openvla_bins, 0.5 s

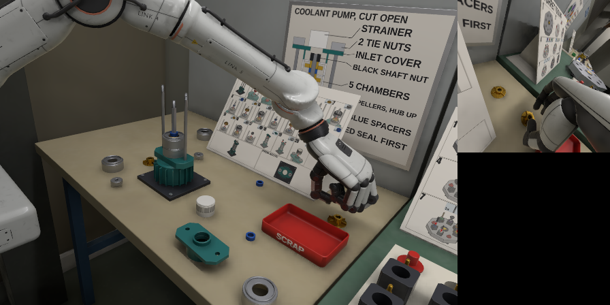R 257 130 765, -3 88 48, 87 26 -41, 14, tips 24 41 155, 24 92 157, 9 62 105, -14 57 94, -30 55 84. Base. Camera 457, 7 -91 -41

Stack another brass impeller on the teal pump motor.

131 149 132 128 129 127 27 128 128 128 128 128 128 128 128 128 128 128 128 128 128 128 128 128 128
